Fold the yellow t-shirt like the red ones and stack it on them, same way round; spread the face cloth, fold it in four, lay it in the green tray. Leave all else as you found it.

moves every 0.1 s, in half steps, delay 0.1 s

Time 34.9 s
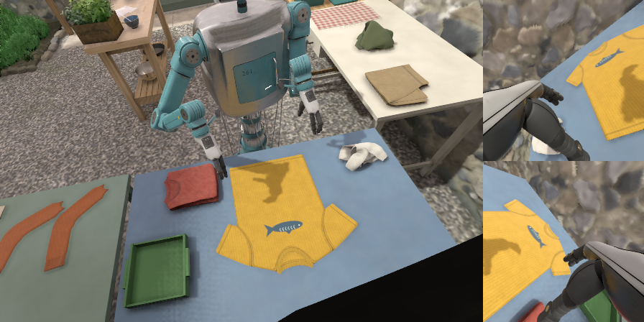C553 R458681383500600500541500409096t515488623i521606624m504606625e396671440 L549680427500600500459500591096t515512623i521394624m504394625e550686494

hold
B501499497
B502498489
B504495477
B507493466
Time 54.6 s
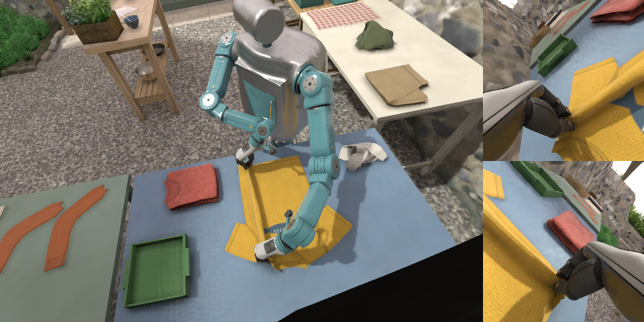C553 R480723410498600499403498476000t515536624i521549625m502547624e449672460 L497724309498600499597502524000t516464625i521450625m505452625e556686374

R507450501e495444482 L507452501
R507450501e498442483 L508450503
R507454501502500499500e498450487 L506454504502500499500
R504472500e501470493 L504470500
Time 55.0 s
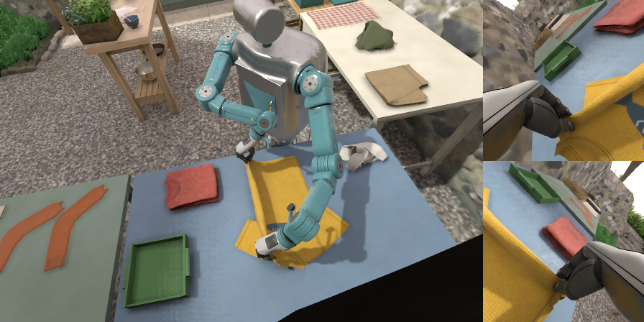C553 R482712410498600500403498476000t515536624i521549625m502547624e447657455 L499712310498600499597502525000t516464625i521450625m505452625e558683372

hold
R500500500
hold
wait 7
R497474504500498500500e495474498 L499474503
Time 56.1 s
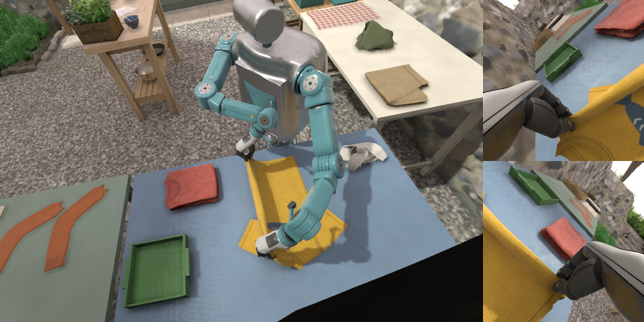C553 R482710410498600500403498476000t515536624i521549625m502547624e448656455 L499711309499600500597501525000t516464625i521450625m505452625e558682371

R496448504e487450497 L500448504
R492440506500496500500e484444499 L503438505500498500500
R487444505500494500500e481452503 L504444507500494500500
R480444501500494500500e479448506 L505444506501492502500
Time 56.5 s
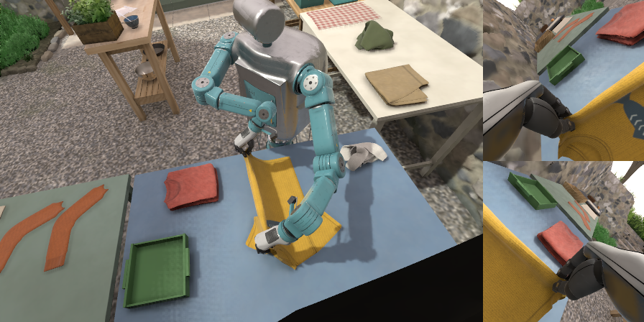C553 R482702411498600500403498474000t515536624i521549625m502547624e445648455 L499702310499600500597502525000t516464625i521450625m505452625e558679370

R478444500500492500500e477436512 L508446507501492502500
R473444500500490500500e474436515 L511446508500490500500
R469446500502488499500e472434521 L512444510500488500500
R462446497502486499500e467436528 L511446512500486500500
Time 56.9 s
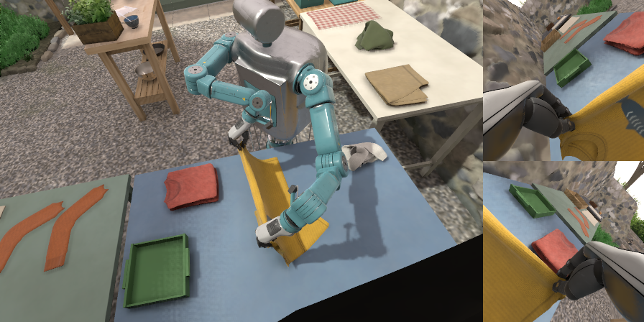C553 R476688411498600499406498467000t515536624i521549625m502547624e439632458 L501689312498600499595502533000t516464625i521450625m505452625e560676368

R462446495500484500500e470430533 L513446512500486500500t504463482
R467456496500486500500e474450529 L512456510502486499500
R473466496500488500500 L511468508502488499500
R474474493500490500500 L508474507500490500500
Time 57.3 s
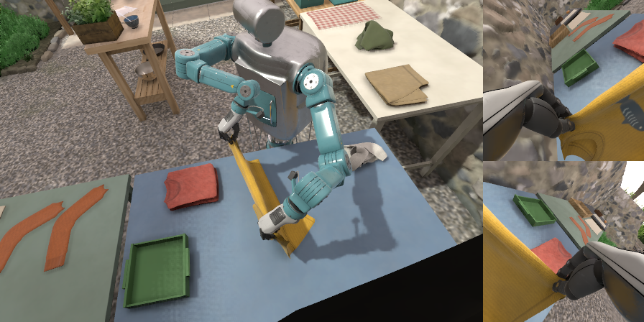C553 R468678410499600499410498457000t515536624i521549625m502547624e433621464 L503678315498600499591502542000t515464625i521450625m505452625e561673367

R474474493500490500500 L508472507500490500500
R473472496500490500500 L509472509500490500500
R472472494500488500500 L509474509500490500500
R471472492500488500500 L510472511500488500500
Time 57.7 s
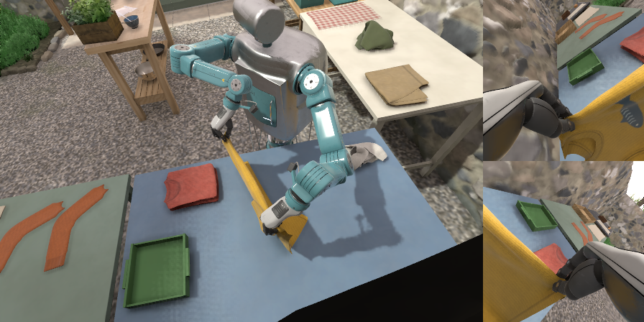C553 R464673409499600499413499451000t515536624i521549625m502547624e429619468 L505673316498600499588502548000t515464625i521450625m505452625e562672367

R471472492500488500500 L508472512500488500500e513486495
R470472490500488500500 L508472512500488500500e522480495
R468472489500488500500 L509472513500488500500e529476495
R470474488498486501500 L509472513502486499500e530474496
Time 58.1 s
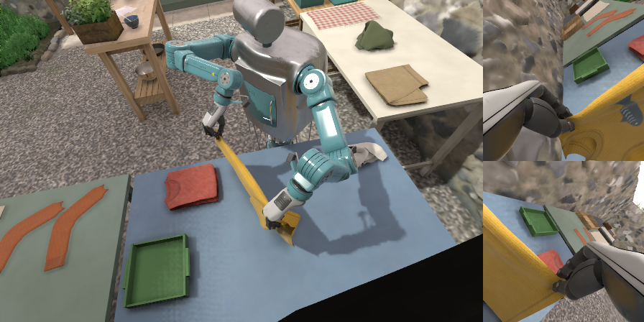C553 R456666407499600499418499443000t515536624i521549625m502547624e424617473 L507666319498600499582502557000t515464625i521450625m505452625e567668365

R470476488498488501500 L508476512502488499500e525474496
R481484494500492500500 L506484508500492500500e517484498
R493494499
hold
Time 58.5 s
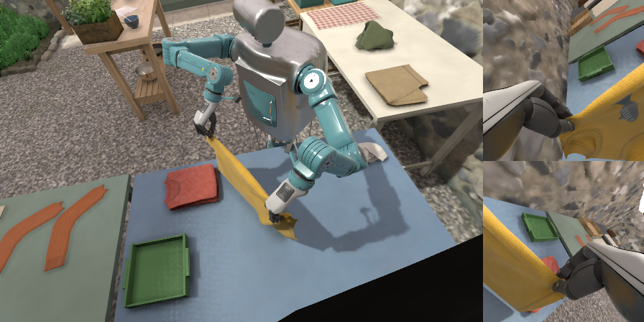C553 R451662405499600499422498437000t515536624i521549625m502547624e422616476 L509662321499600499578502563000t515464625i521450625m505452625e570664365

hold
hold
hold
hold
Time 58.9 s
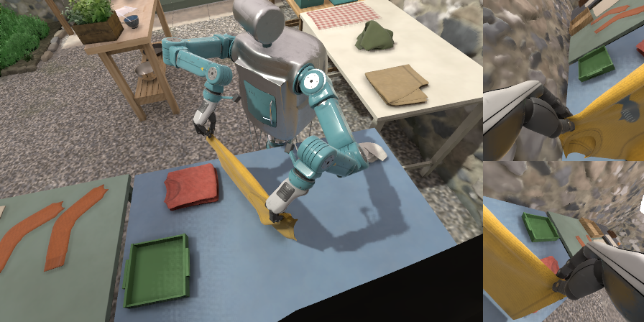C553 R451662405499600499423498437000t515536624i521549625m502547624e422616476 L509662321499600499578502563000t515464625i521450625m505452625e570664365

R503500501
hold
hold
hold
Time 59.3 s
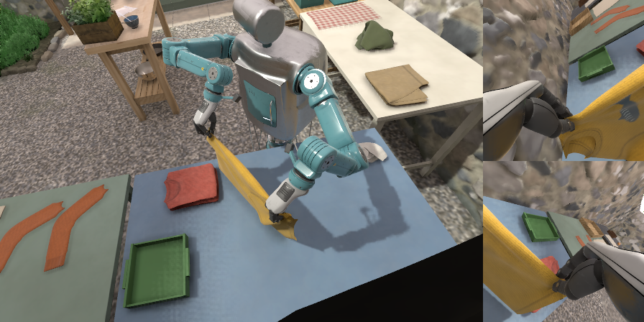C553 R452662405499600499423498437000t515536624i521549625m502547624e422616476 L509662321499600499578502563000t515464625i521450625m505452625e570664365

hold
R500496500 L500496500
R501486502e499504498 L500484500e505482502
R501470502e501504497 L501470502e509466504
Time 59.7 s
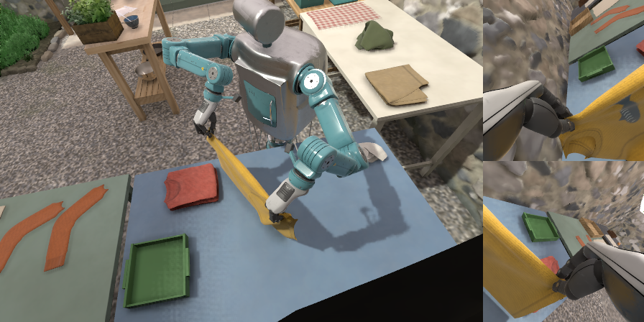C553 R452662405499600499423498437000t515536624i521549625m502547624e422616476 L509662321499600499578502563000t515464625i521450625m505452625e570664365

R501458502e503498496 L503456501499500503500e507456505
R501450502e505492497 L503450501e502452504
R500454500499500503500e506486499 L500454500e500452504
R500458500e507480501 L500456500e500452504
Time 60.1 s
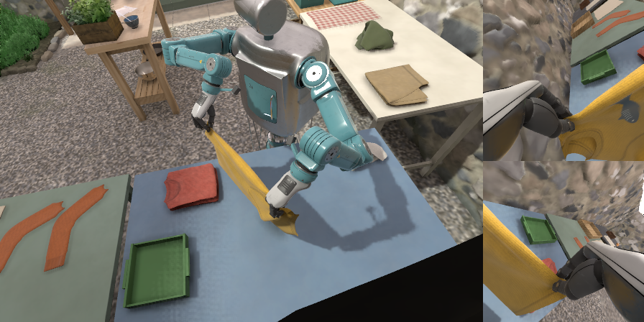C553 R452653406499600499423498437000t515536624i521549625m502547624e422615476 L509653321498600499578503563000t515464625i521450625m505452625e571655365

R500460500500500500500e507478501 L500460500e500454504
R500460500e505480502 L500460500e500456504
R500460500e507480501 L500460500e500456504
R500460500e507478501 L500458500e500454504
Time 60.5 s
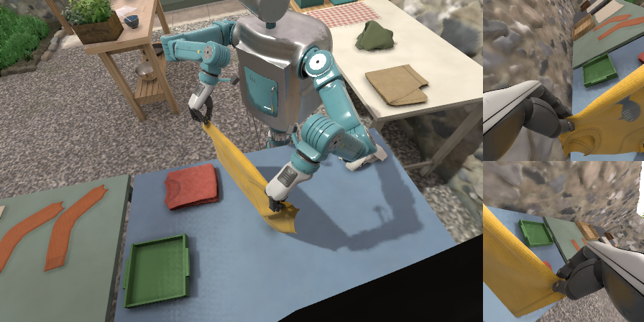C553 R452644406498600499423498437000t515536624i521549625m502547624e424611476 L509644321498600499578503563000t515464625i521450625m505452625e571645366

R500458500e507476501 L500456500e500454504
R500460500e507478501 L500458500e499456503
R499466498e507484501 L499466498e499462503
R497468499e506488499 L499470498e498464505
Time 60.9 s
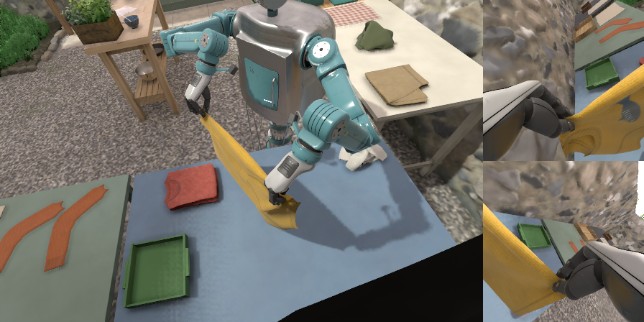C553 R452635406498600499423498437000t515536624i521549625m502547624e426606476 L509635321498600499578503563000t515464625i521450625m505452625e571636367

R500470500e508490498 L497470499e501462506
R500476500e508496498 L500476500499500498500e503464505
Re507512496 L500490500e504480503
Le500496500
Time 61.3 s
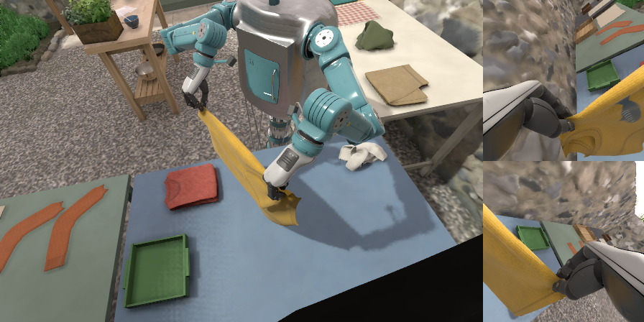C553 R452628406498600499423498437000t515536624i521549625m502547624e428604476 L509628321498600499578502563000t515464625i521450625m505452625e571628368

hold
hold
hold
hold
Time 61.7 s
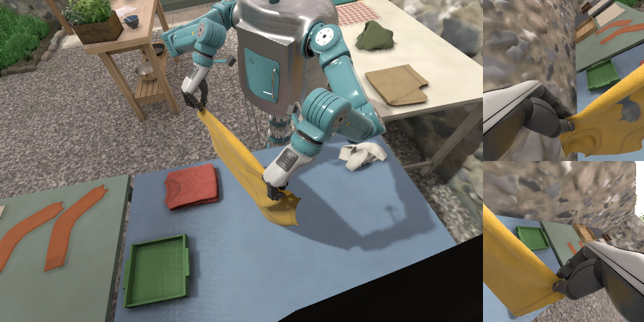C553 R451628405498600499423498437000t515536624i521549625m502547624e428606475 L508629321499600499578502563000t515464625i521450625m505452625e571627369

hold
hold
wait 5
B500499502
B501498507
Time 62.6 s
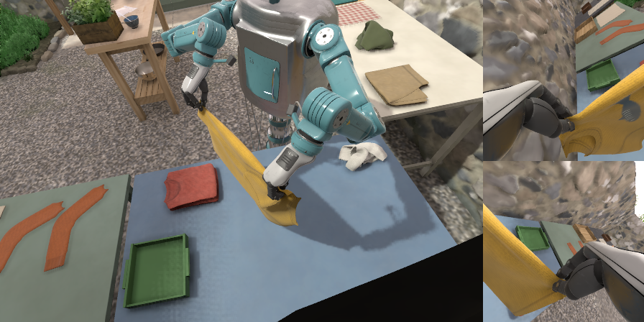C553 R452628405498600499423498437000t515536624i521549625m502547624e428605475 L509628321498600498578502563000t515464625i521450625m505452625e571627369

B502495515
B502492524
B503490533
B503488542
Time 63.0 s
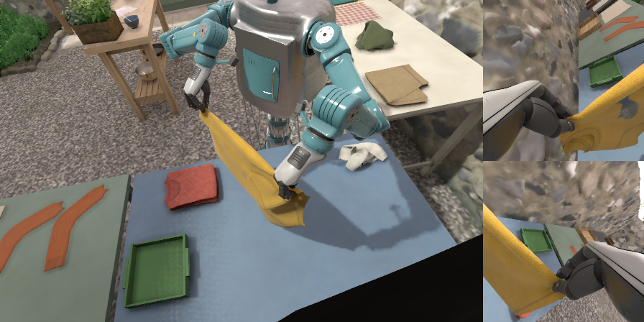C553 R455628402498600499427498431000t515536624i521549625m502547624e427605470 L518628322499600498573502568000t515464625i521450625m505452625e577627374

B504485549
B505483555
B506481561
B506480567
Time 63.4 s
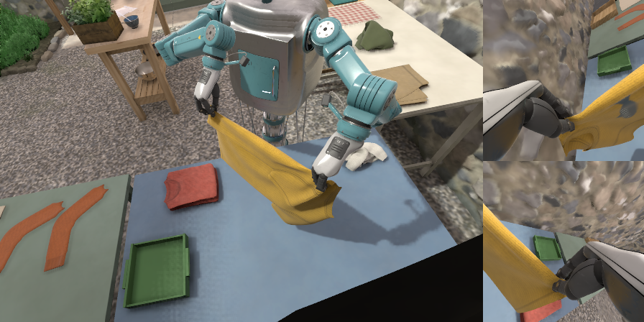C553 R464628396498600498438498421000t515536624i521549625m503547624e426605460 L538628325499600498562502578000t515464625i521450625m505452625e587627384

B507479571
B507478575
B508477577
B508476578
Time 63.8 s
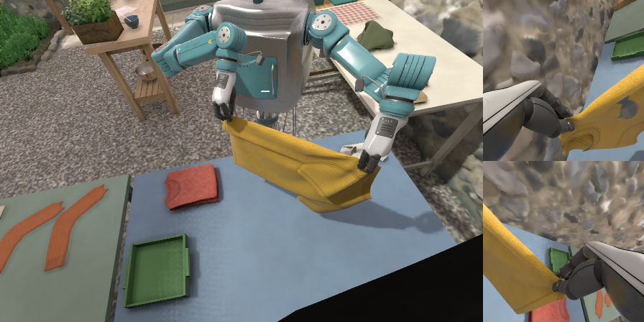C553 R478628388499600498458498409000t515537624i521550625m503546624e426605443 L566628337499600498543502590000t514464625i521450625m505452625e601627404

B508476578
B507477578
B507478576
B507479573
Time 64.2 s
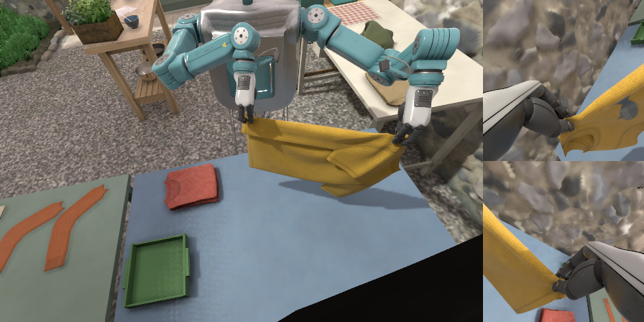C553 R497628384499600498484498401000t516537624i521550625m503546624e433605421 L596628359500600498517502599000t514464625i521450625m505452625e611627436

B507479569
B506480564
B505482558
B505485552
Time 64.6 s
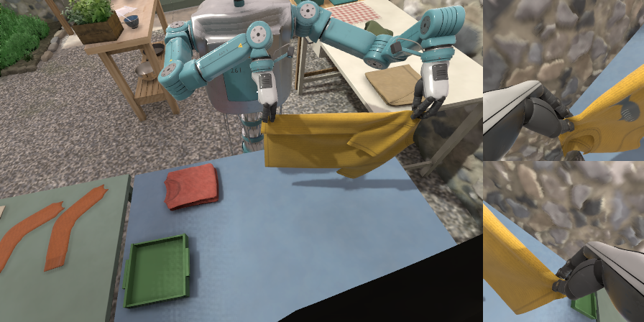C553 R510628384500600498502498400000t516537624i521550625m503546624e440605410 L611628377500600498499502600000t514464625i521451625m505452625e613627454

B504487545
B503489537
B502491529
B502494521
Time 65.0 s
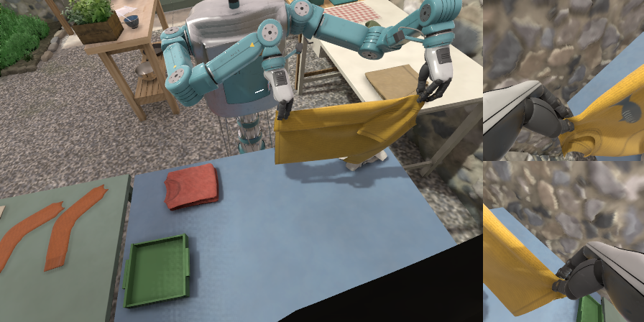C553 R520628386500600498516498401000t516537624i521550626m503546624e448605401 L622628393500600498484502599000t514464625i521451625m504452626e612627472

B501496512
hold
hold
hold
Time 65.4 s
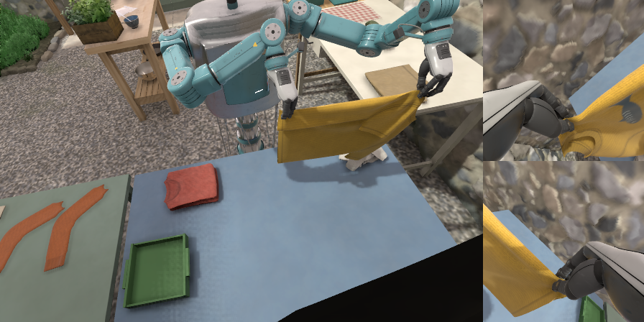C553 R521628387500600498518498402000t516537624i521550626m503546624e449605400 L623628396501600498482502598000t514464625i521451625m504452626e611627474

hold
hold
hold
hold
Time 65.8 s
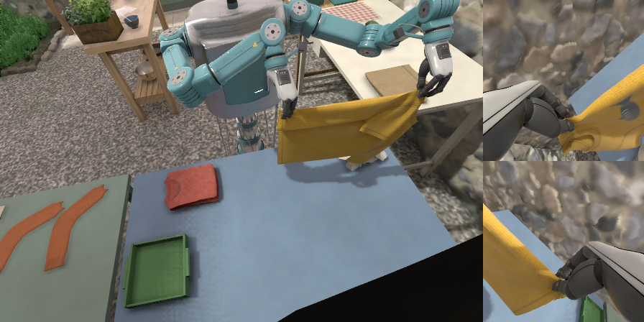C553 R521628387500600498518498402000t516537624i521550626m503546624e449605400 L623628396501600498482502598000t514464625i521451625m504452626e611627474

hold
hold
hold
hold
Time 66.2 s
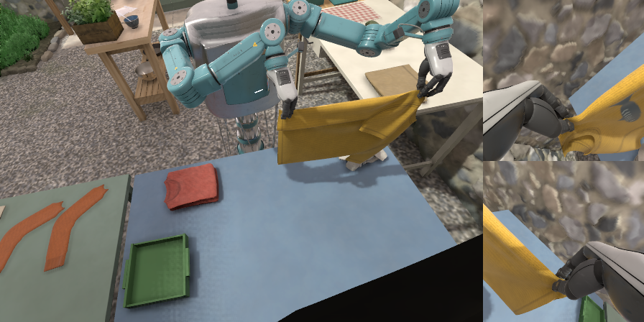C553 R521628387500600498518498402000t516537624i521550626m503546624e449605400 L623628396501600498482502598000t514464625i521451625m504452626e611627474

hold
hold
hold
hold
hold
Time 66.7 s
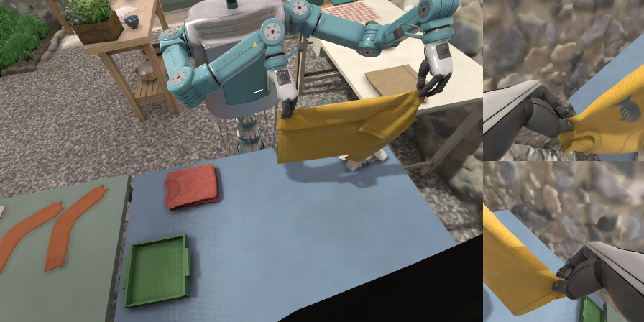C553 R521628387500600498518498402000t516537624i521550626m503546624e449605400 L623628396501600498482502598000t514464625i521451625m504452626e611627474

hold
hold
hold
hold
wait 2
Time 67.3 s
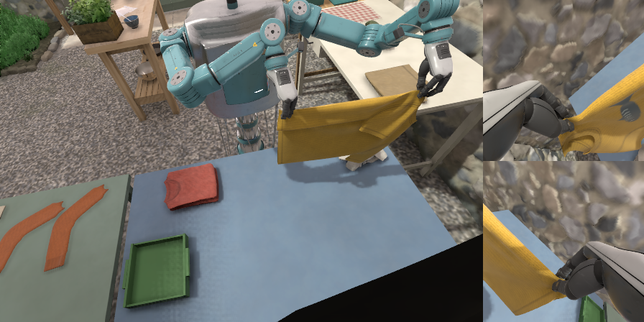C553 R521628387500600498518498402000t516537624i521550626m503546624e449605400 L623628396501600498482502598000t514464625i521451625m504452626e611627474

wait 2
R485500479497498499500e474484493 L482500482497498499500
R467500456e446470487 L467500465
R457500446497498499500e436462488 L458500456497498499500
R458502447496498497500e437466491 L458500456496498500500
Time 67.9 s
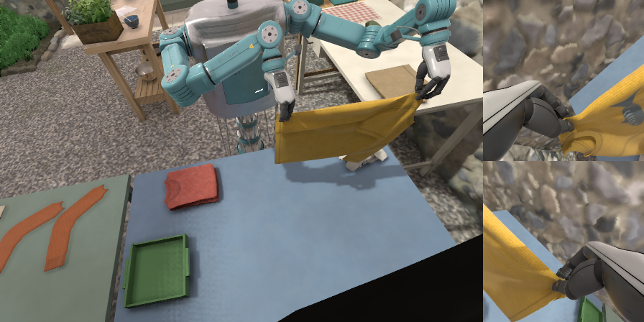C553 R517628381500600496519496402000t516537624i521550626m503546624e440600398 L618629391501600497481503598000t514464625i521451625m504452626e609628469

R461500450495498498500e445480494 L461500457495498498500
R461500450496496500500 L461502457495496498500
R461500448496496500500 L459500458
R460502446496498497500 L459502458496498500500
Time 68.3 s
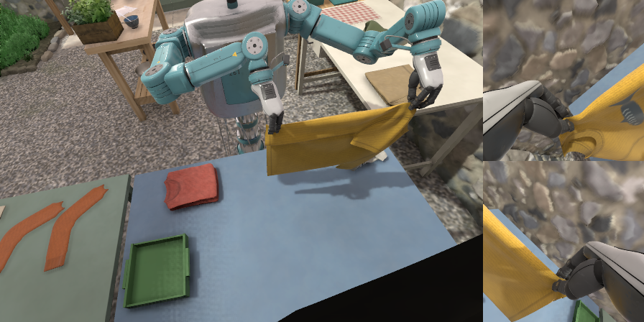C553 R510628371501600493521493402000t516537624i521550626m503546624e432598397 L611629383502600494479507598000t514464625i521451625m504452626e606629464

R461502448496498497500 L461500457495498498500
R461500450496498500500 L461500457495498498500
R461500448496498500500 L459500458495498498500
R461500448495498498500 L459502458496496500500
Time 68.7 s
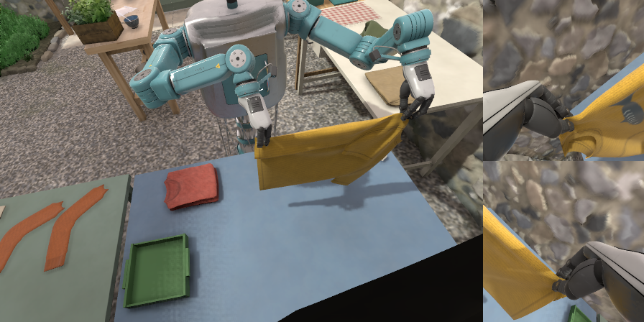C553 R501629360502600490522490403000t516537624i521550626m503546624e423600396 L602629374503600491478510597000t514464625i521451625m504452626e601629457

R459502449495498498500 L459502458496496500500
R461502448495498498500i496475487 L461502457495498498500
R466506446495498498500 L467506452495500498500
R471514443 L472514445495500498500
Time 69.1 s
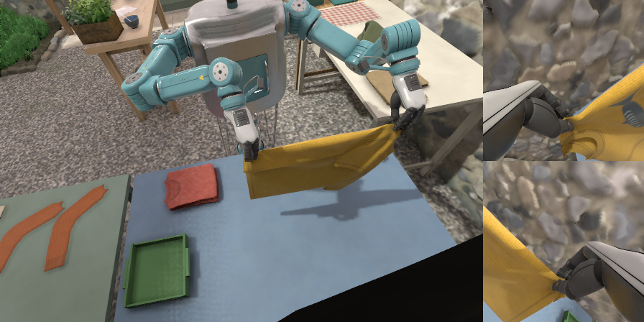C553 R492629348503599487524487404000t516537624i522550626m503546624e416602397 L593629364504599487476513596000t514464625i521451625m504452626e596629450

R472518440496500500500m502491495 L474516439495500498500
R472518440495500498500 L472518440495500498500
R472516440495500498500 L472518440493500499500
R472516440495500498500t503535483m499490494 L473516442
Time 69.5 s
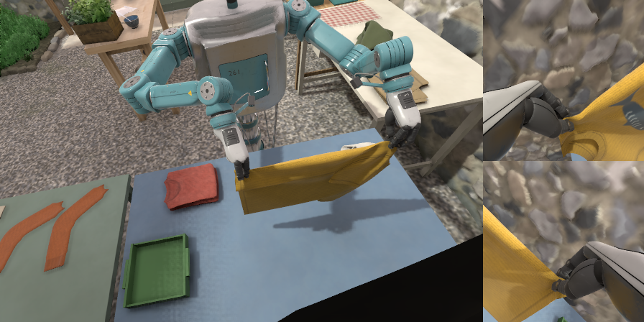C553 R486633335504599484524484404000t517536624i522550626m506547624e413605397 L587632351504599484476516596000t514464625i521451625m504452626e588628443

R472516440493500499500 L473516442495500498500
R472518440493500499500 L472516440495500498500
R472518440495500498500 L472518440495500498500
R473520446495500498500 L475520445493500499500
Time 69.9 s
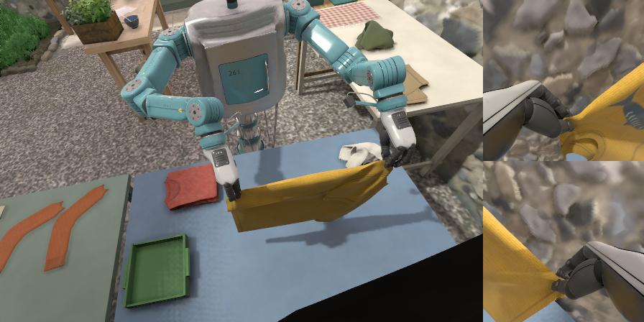C553 R479637321505598480524480405000t517536625i522550626m505547624e414608397 L580637337505598481476520595000t514464625i522451625m504452626e577624434

R482534478 L482534478
R494544510 L491544509
R497532517 L499532516
L502512508
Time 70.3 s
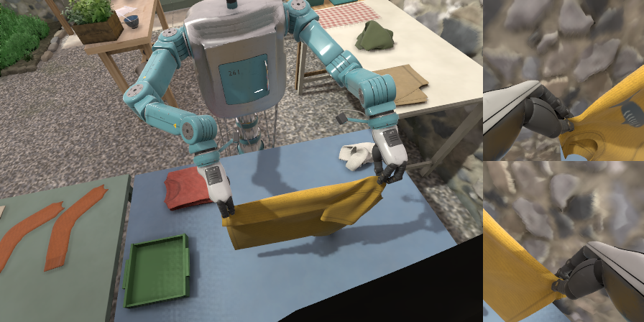C553 R476643317505598478524478405000t517536625i522550626m505547624e412612397 L577643333505597478476523595000t514464625i522451625m504452626e576628434

hold
hold
hold
hold
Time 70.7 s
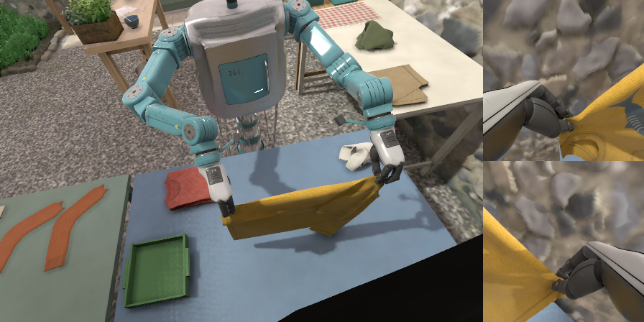C553 R476645318505597478524478405000t517536625i522550626m505547624e411613397 L577645334505597478477523594000t514464625i522451625m504452626e576629435

R498512519 L496512518
R496526536 L493526535
R491534545e464514509 L493532544502498499500
R493532544 L493532544
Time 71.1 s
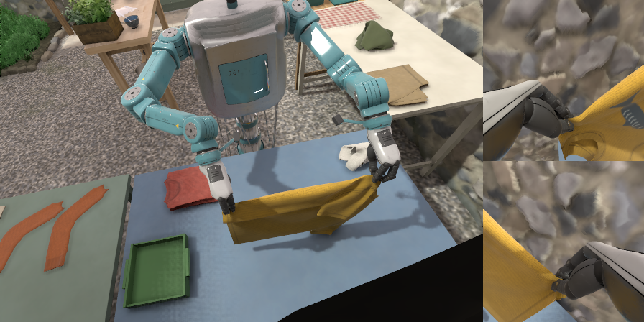C553 R476647321505597478524477405000t517536625i522550626m505547624e408614398 L576647337505597478476523594000t514464625i522451625m504452626e578634438

R492532542 L493532544
R492532542 L495532543
R493532544 L493532544
R493532544 L493532544e523528538
